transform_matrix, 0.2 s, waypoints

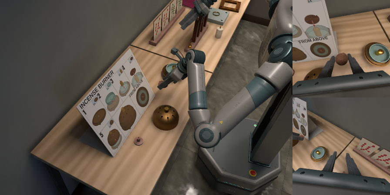R 558 -155 1009, 58 33 -75, 40 -91 -9, 39. L 561 228 900, 53 -9 -85, -17 -99 0, 54. Camera 370 1193 1867, 19 -65 -74, -95 -30 3
right matrix: 0.711 0.398 0.580 0.558 0.243 -0.913 0.329 -0.155 0.660 -0.093 -0.745 1.009; gripper: 0.039
left matrix: 0.833 -0.172 0.525 0.561 -0.147 -0.985 -0.088 0.228 0.533 -0.004 -0.846 0.900; gripper: 0.054

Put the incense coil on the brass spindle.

right matrix: 0.710 0.399 0.580 0.558 0.242 -0.912 0.331 -0.154 0.661 -0.095 -0.744 1.009
left matrix: 0.834 -0.177 0.522 0.555 -0.148 -0.984 -0.096 0.156 0.531 0.003 -0.847 0.904; gripper: 0.051
